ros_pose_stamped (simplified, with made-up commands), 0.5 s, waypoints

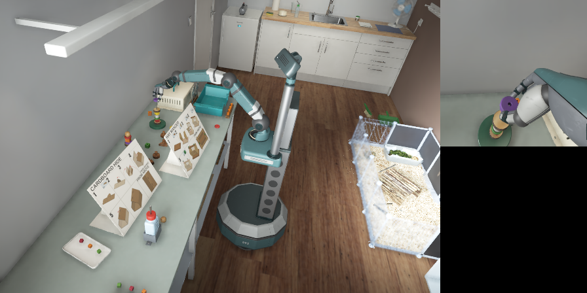R 798 -44 1000, 21 33 -92, 84 -55 0, 21, tips 16 21 124, 15 69 125, 6 45 63. Base. Camera -3 1747 2074, 14 -79 -60, -97 -23 8
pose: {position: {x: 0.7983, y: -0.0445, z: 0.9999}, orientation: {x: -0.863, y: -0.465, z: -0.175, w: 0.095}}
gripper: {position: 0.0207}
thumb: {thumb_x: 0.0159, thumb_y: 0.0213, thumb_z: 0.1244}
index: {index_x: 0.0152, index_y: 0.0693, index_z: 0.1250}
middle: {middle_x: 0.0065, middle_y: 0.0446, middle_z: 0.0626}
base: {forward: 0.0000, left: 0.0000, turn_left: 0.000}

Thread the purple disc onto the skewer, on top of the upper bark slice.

pose: {position: {x: 0.7985, y: -0.0443, z: 0.9962}, orientation: {x: -0.863, y: -0.464, z: -0.175, w: 0.095}}
gripper: {position: 0.0055}
thumb: {thumb_x: 0.0156, thumb_y: 0.0342, thumb_z: 0.1217}
index: {index_x: 0.0172, index_y: 0.0569, index_z: 0.1220}
middle: {middle_x: 0.0065, middle_y: 0.0447, middle_z: 0.0625}
base: {forward: -0.0001, left: 0.0000, turn_left: 0.000}
